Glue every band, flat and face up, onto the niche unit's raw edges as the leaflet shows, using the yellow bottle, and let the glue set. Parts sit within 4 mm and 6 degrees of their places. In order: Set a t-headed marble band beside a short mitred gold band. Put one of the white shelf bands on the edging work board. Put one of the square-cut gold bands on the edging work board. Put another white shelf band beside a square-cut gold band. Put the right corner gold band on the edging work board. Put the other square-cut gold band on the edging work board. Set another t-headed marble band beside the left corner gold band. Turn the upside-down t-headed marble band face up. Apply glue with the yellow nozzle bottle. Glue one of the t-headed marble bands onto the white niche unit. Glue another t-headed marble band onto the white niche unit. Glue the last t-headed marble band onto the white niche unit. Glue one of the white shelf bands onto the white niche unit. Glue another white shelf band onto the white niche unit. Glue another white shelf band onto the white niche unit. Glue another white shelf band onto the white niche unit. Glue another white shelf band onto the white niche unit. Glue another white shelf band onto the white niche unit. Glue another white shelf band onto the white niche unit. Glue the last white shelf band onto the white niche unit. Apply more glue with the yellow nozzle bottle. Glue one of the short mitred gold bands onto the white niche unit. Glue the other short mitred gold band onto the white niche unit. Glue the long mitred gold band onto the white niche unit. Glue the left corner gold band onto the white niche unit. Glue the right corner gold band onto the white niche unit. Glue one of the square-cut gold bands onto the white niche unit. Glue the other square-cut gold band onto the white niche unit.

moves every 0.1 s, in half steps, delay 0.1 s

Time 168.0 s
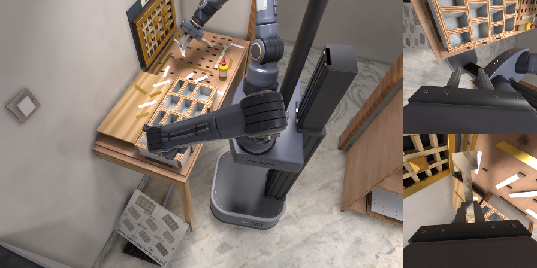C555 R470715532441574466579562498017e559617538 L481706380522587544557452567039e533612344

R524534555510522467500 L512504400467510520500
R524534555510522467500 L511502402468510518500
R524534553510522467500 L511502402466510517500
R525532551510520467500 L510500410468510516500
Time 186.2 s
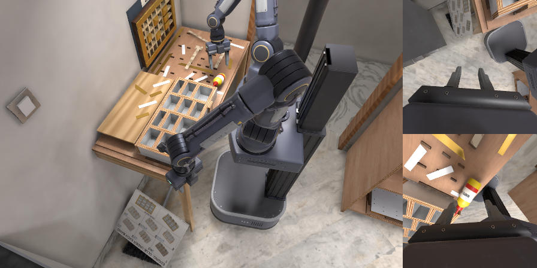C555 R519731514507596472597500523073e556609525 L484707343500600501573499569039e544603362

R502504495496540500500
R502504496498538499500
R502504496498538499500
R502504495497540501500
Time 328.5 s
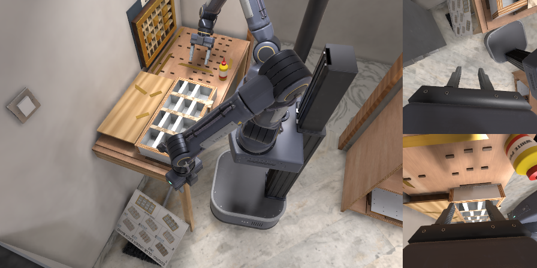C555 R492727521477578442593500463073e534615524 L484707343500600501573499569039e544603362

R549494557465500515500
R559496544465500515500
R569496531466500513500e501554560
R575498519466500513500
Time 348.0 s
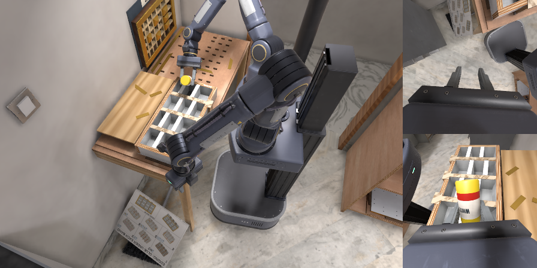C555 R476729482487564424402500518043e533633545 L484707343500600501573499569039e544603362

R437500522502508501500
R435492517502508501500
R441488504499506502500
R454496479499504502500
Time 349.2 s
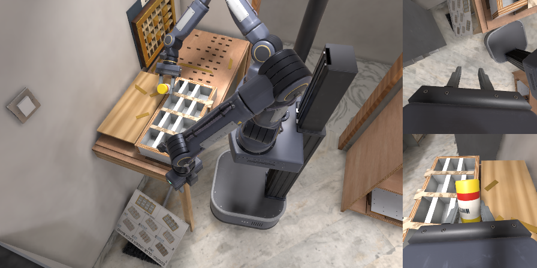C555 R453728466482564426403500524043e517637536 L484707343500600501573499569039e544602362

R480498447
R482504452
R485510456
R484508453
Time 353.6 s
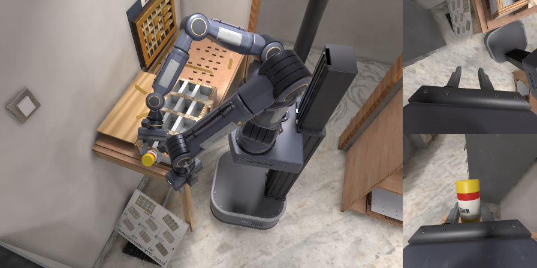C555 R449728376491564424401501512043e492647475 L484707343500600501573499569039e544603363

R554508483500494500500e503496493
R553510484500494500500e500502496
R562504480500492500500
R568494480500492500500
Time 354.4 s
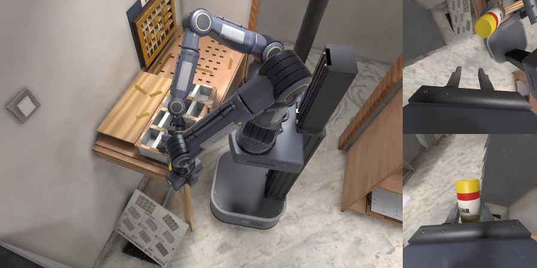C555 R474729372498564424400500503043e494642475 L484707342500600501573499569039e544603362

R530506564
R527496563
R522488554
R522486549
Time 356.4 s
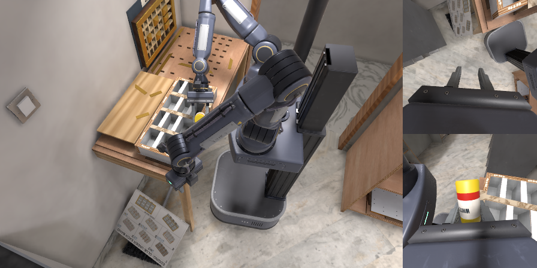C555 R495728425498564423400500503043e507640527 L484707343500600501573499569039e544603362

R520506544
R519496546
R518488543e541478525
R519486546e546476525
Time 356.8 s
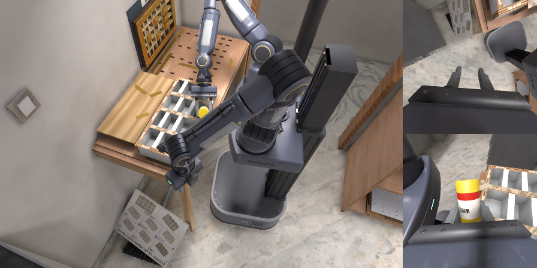C555 R499729434498564423400500503043e513641536 L484707343500600501573499569039e544603362

R523492552e551482534
R525498557e555490538
R527498563e560492536
R525502557
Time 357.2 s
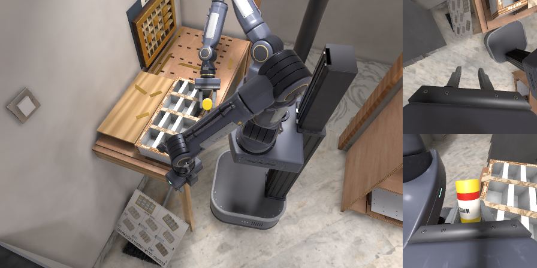C555 R503728445498564423400500503043e524637542 L484707343500600501573499569039e544603362

R522510549
R521512547
R524506559
R526496560
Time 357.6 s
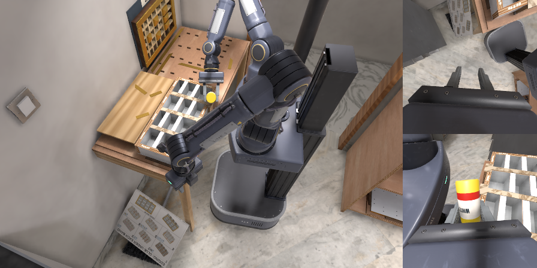C555 R508730458498564423400500503043e538636550 L484707343500600501573499569039e544603362

R523488552
R516486533
hold
hold
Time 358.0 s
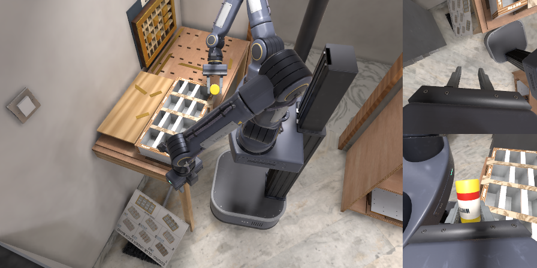C555 R512728466498564423400500503043e547632551 L484707343500600501573499569039e544603362

hold
hold
R499482506502502501500
R495466511504506500500
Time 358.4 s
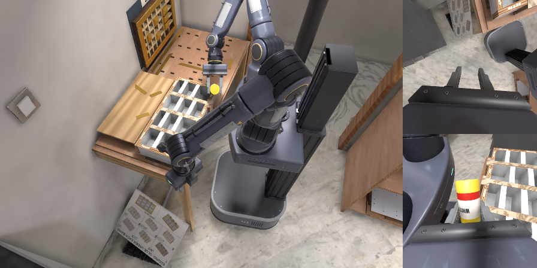C555 R511727466498564423400500503043e548631550 L484707343500600501573499569039e544603362

R491468516511516500500
R487480518516526498500
R486488522521532498500
R485492524521532496500
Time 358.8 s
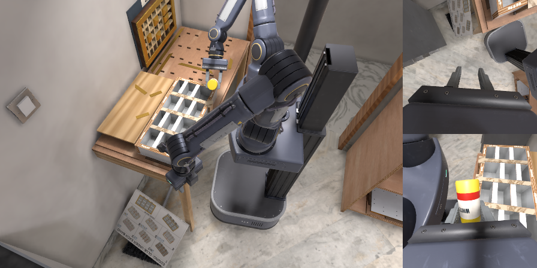C555 R509722470488571431401500517043e554623544 L484707343500600501573499569039e544603362

R484494526520532496500
R485496528519532493500
R484498530519532491500
R484500530521532492500
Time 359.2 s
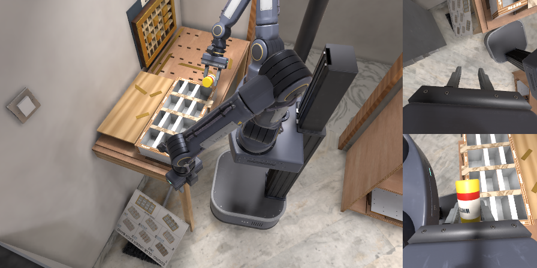C555 R505722476476582448409501542043e560611530 L484707343500600501573499569039e544603362

R487500529519532491500
R489502528518532490500
R491502525514526489500
R492500518510520492500
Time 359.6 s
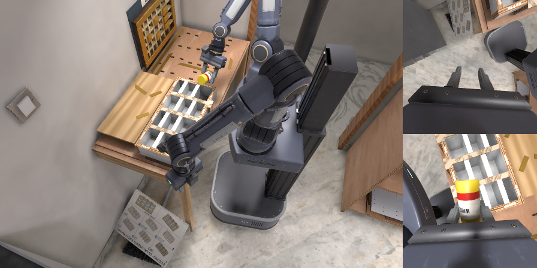C555 R502722482473590465420500561043e561607522 L484707343500600501573499569039e544603362

R495500515510518493500
R495500515510518493500
R494502519511524490500
R491502525513530486500
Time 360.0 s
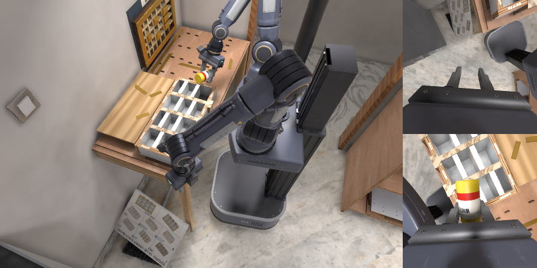C555 R501722485474593473428500569043e560606520 L484707343500600501573499569039e544603362

R490502526514532484500
R491502529512532483500
R492502527510532483500
R492500527511534481500
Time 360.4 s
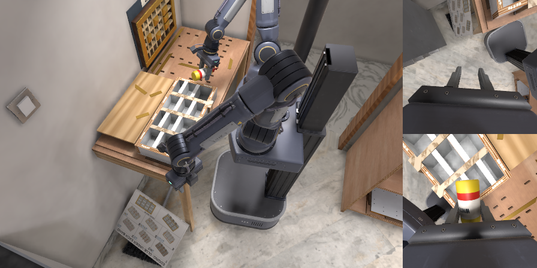C555 R498723491482598489448500586043e554605517 L484707343500600501573499569039e544603362

R492500527511534481500
R493500525509532480500
R493500525506532481500
R494500524506532481500
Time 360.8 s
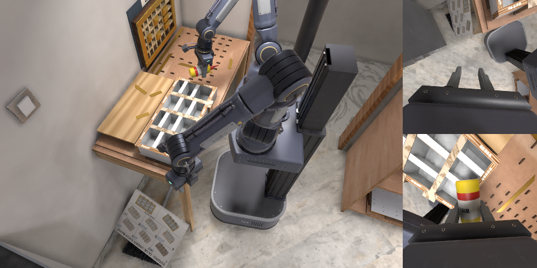C555 R496724496495600498470500595043e548606515 L484707343500600501573499569039e544603362

R496502524506532481500
R496500524505532478500
R497500525503532479500
R500500524501532478500
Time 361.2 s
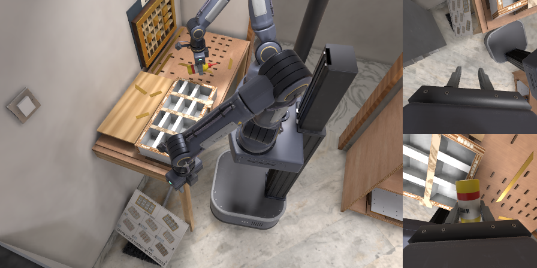C555 R495724502511599501493500600043e540608515 L484707343500600501573499569039e544603362

R505500524498532479500
R505500522497530481500
R504500515499518488500
hold
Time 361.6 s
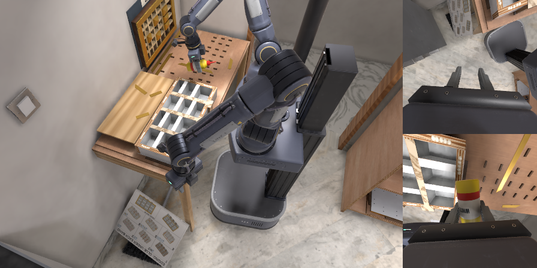C555 R495725506523597496513500599043e535611516 L484707343500600501573499569039e544603362

hold
R503498499502500501500
hold
hold
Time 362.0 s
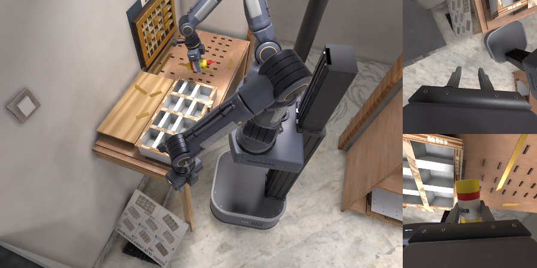C555 R495725506523597497514500599043e535611516 L484707343500600501573499569039e544603362

hold
hold
R502498501
hold
R501498503
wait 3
R507500508498514490500
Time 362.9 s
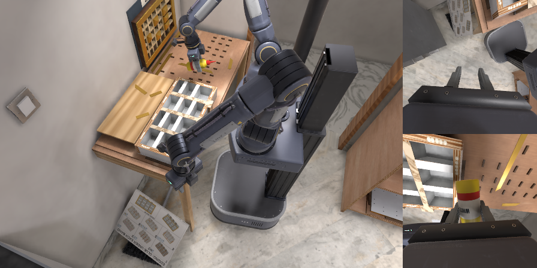C555 R495725506523597497514500599043e535611516 L484707343500600501573499569039e544603362

R512500517495528482500
R516500523494534480500
R520498520494532480500
R524498515494532480500
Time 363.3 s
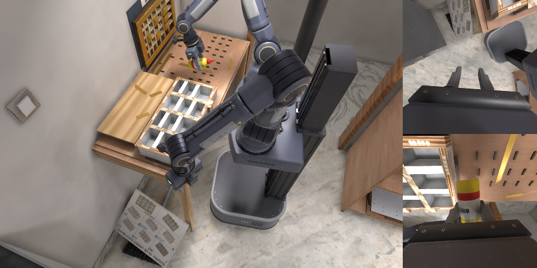C555 R498725510533594489532500595043e533613518 L484707343500600501573499569039e544603362

R523498513491532481500
R524498511490532482500
R525498509489532482500
R525498507489532482500
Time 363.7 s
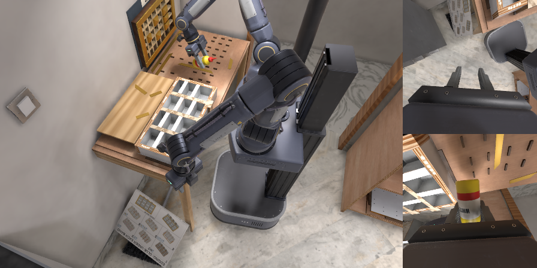C555 R502725512542587474553500585043e530616521 L484707343500600501573499569039e544603362

R526498505488532483500
R527496503485532484500
R527496503485532484500
R524498504484532486500
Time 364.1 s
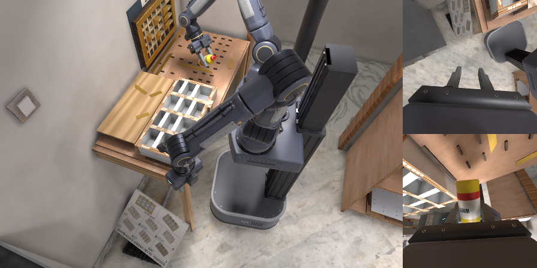C555 R507724513544578455572500570043e530618525 L484707343500600501573499569039e544603362

R525496503483532488500
R525496503482532487500
R523496504482532487500
R520496505483532490500
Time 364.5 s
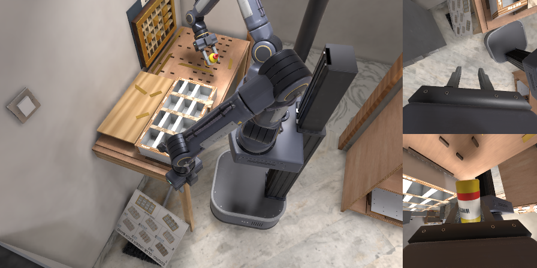C555 R513724514537565434588500548043e532622532 L484707343500600501573499569039e544603362

R521496503482532492500
R523496502479532493500
R523498504479532493500
R520500505478532495500
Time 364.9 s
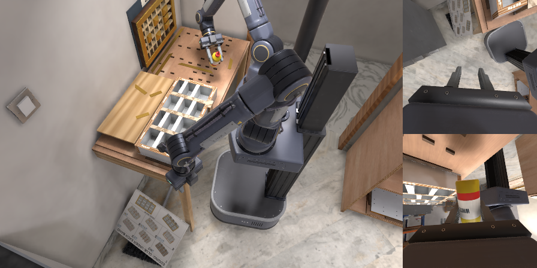C555 R517724515522553418597500526043e534625538 L484707343500600501573499569039e544603362

R517502506479532497500
R517502506479532497500
R517504506479532497500
R515508505478532499500
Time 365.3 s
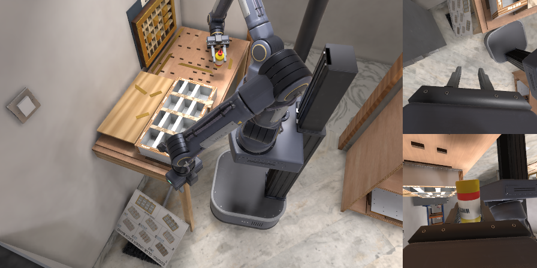C555 R520725516503539408600500503043e537630545 L484707343500600501573499569039e544603362

R513510506479532502500
R511512505479530502500
R509514504479532504500
R507516503478532505500
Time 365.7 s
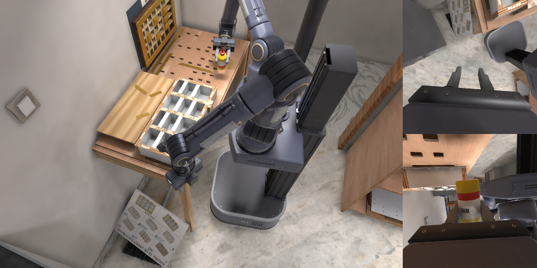C555 R522727517480524405598500479043e541638553 L484707343500600501573499569039e544603362

R505520504480530506500
R505540502488522503500
R507560503493512501500
R506560501497504501500
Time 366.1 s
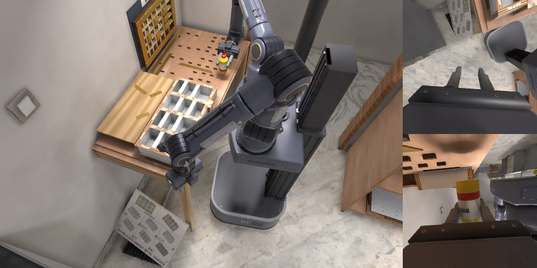C555 R523736518464513408593500464043e543651560 L484707343500600501573499569039e544603362

R503548499
R503526499
hold
hold
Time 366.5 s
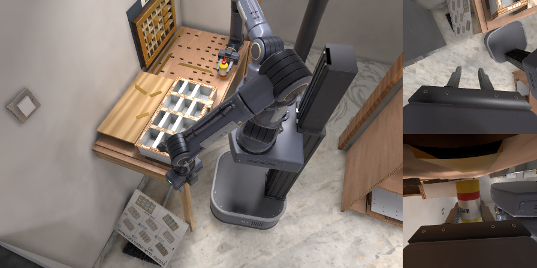C555 R523743518463513408593500463043e542657563 L484707343500600501573499569039e544603362

R501498498
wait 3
R501498498
hold
hold
R502502496
R502508496
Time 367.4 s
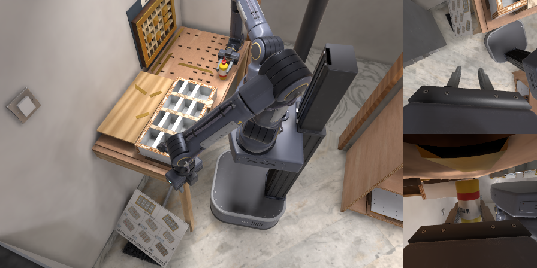C555 R523743518464513408593500463043e542657563 L484707343500600501573499569039e544603362

R503508499
R503506499500500500529
hold
R501502498
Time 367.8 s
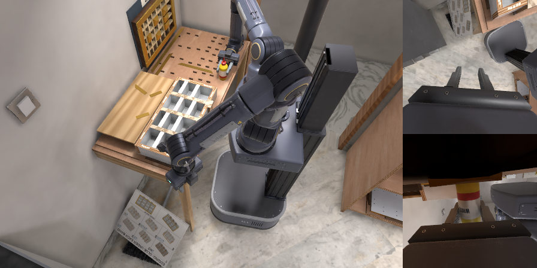C555 R523744518464513408593500463043e542659563 L484707343500600501573499569039e544603362

hold
hold
hold
R504496502
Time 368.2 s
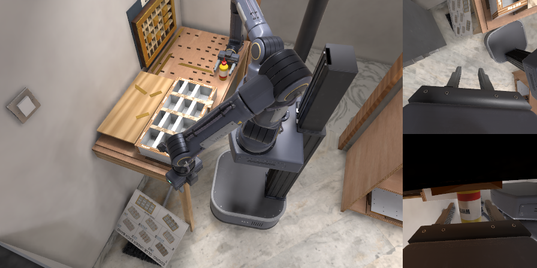C555 R523745518464513408593500463072e542660563 L484707343500600501573499569039e544603362

R509492515
R513486530
R518478543
R522468549
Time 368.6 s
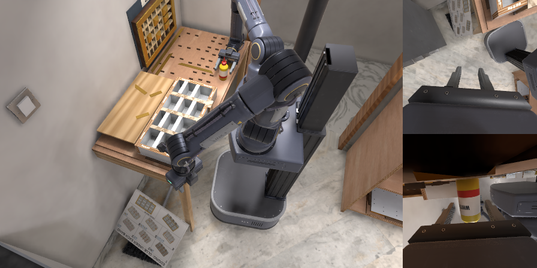C555 R525743522464513408593500463072e544658563 L484707343500600501573499569039e544603362

R520462542
R513462530
R507476514
R505490504
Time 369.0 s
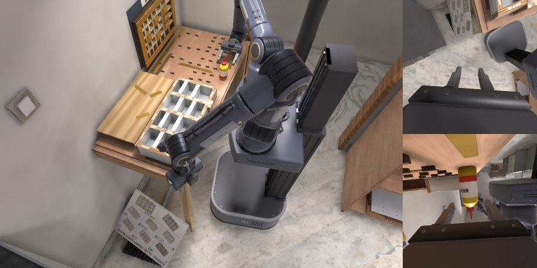C555 R528736530464513408593500463072e546653562 L484707343500600501573499569039e544603362

hold
hold
R494482499504496500500
R486466502510492498500
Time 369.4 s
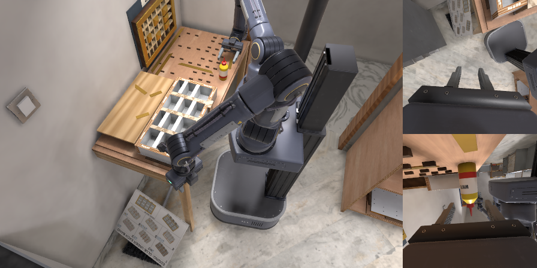C555 R528734531465514408593500464072e546651562 L484707343500600501573499569039e544603362

R479468504515482496500
R476480505520476494460
R471490507525472494460
R470494508527472494460
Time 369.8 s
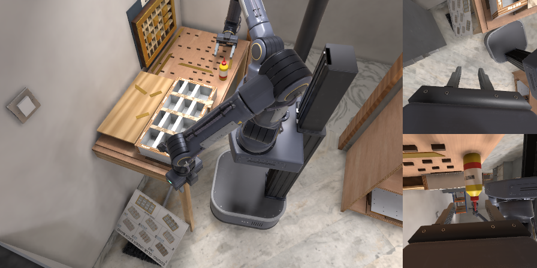C555 R523729532480528406598500479072e541642555 L484707343500600501573499569039e544603362

R467498509528470497500
R466500511527470499461
R466502511527472499500
R468504512526472501500
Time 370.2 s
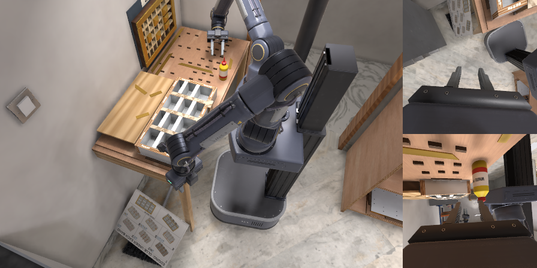C555 R515729535501547411600500501031e535637549 L484707343500600501573499569039e544603362

R468504512527472503500
R466504513529472504500
R466504513528472506500
R465504515525470507500
